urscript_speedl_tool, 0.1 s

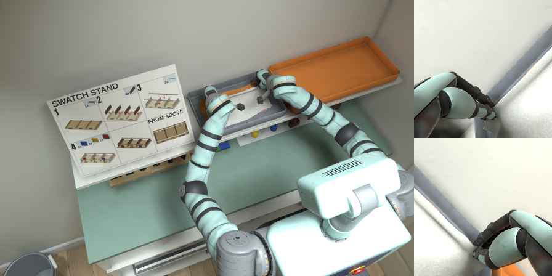R 156 1033 869, -10 96 27, -33 -28 90, 0, tips 11 36 102, 18 46 104, 4 46 104. L -29 1034 802, -11 96 26, 32 29 -90, 0, tips 15 -35 106, 20 -45 106, 3 -40 105. Base. Camera 1449, -3 85 53, 100 4 0

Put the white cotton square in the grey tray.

speedl(in_tool([-0.007, 0.040, 0.061, 0.00, 0.00, 0.00]), a=5) # right
rq_move(255) # right
set_thumb([0.000, 0.000, 0.000]) # right
set_index([0.000, 0.000, 0.000]) # right
set_middle([0.000, 0.000, 0.000]) # right
speedl(in_tool([0.001, -0.036, 0.059, -0.08, 0.07, -0.02]), a=5) # left
rq_move(255) # left
set_thumb([0.000, 0.000, 0.000]) # left
set_index([0.000, 0.000, 0.000]) # left
set_middle([0.000, 0.000, 0.000]) # left
set_base([0.000, 0.000, 0.00])
